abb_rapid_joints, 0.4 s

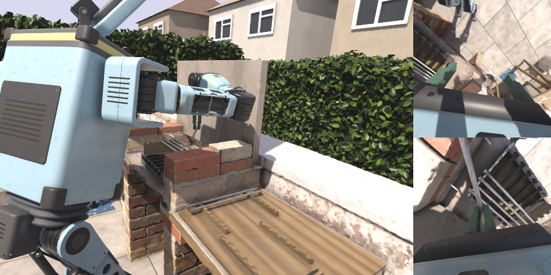R joints 99 43 -72 105 86 -103 39, 477 -212 250, -1 -1 -100, -36 93 0, 9. L joints 129 67 -78 124 115 -110 63, 342 308 400, 0 0 -100, 0 100 0, 110. Torso joints 464. Base. Camera -538 -707 506, 89 39 -26, 41 -91 5
T_ROB_R: MoveAbsJ [99.1,42.8,-71.9,104.9,85.8,-103.3,39.1], vmax, fine, tool0;
T_ROB_R: g_MoveTo 9.2;
T_ROB_L: MoveAbsJ [129.3,67.2,-77.7,124.4,115.2,-110.3,62.7], vmax, fine, tool0;
T_ROB_L: g_MoveTo 110.0;
Set_torso [463.7];
Set_base [0.0,0.0,0.0];

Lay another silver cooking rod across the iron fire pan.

T_ROB_R: MoveAbsJ [97.5,26.7,-75.6,94.7,80.3,-100.2,24.2], vmax, fine, tool0;
T_ROB_R: g_MoveTo 0.2;
T_ROB_L: MoveAbsJ [129.3,67.3,-77.7,124.4,115.2,-110.3,62.7], vmax, fine, tool0;
